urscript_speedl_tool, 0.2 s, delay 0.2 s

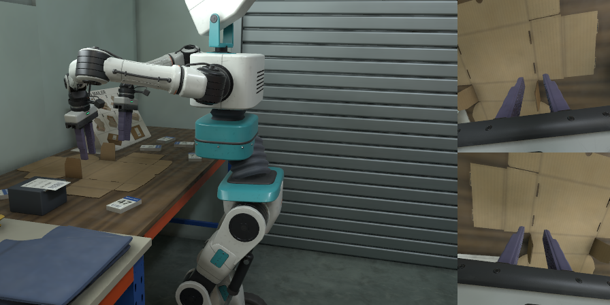R -427 379 1668, -5 98 -18, -23 -19 -96, 40. L -489 379 1404, 3 98 18, -22 18 -96, 40. Base. Camera 483, 1 25 97, 100 -3 0

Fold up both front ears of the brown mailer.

speedl(in_tool([0.218, -0.090, 0.057, 0.12, 0.01, 0.01]), a=5) # right
rq_move(175) # right
speedl(in_tool([0.216, 0.089, 0.058, -0.07, -0.01, -0.02]), a=5) # left
rq_move(175) # left
set_base([0.000, 0.000, 0.00])
